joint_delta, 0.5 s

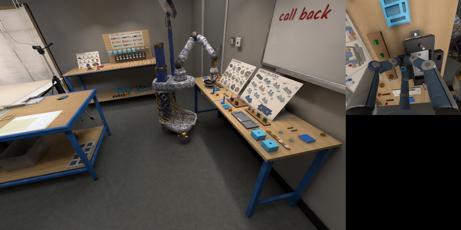R joints -50 36 -59 122 45 48 160, 441 16 800, 1 2 -100, -95 31 0, 14, tips 0 -15 146, 13 1 146, -13 13 146. Torso joints 429. Base. Camera 429 -1674 1392, -25 81 -53, 97 24 -9

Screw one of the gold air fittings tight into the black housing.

R500499501500500500499514t500494500i507510501m494500501 B500500500
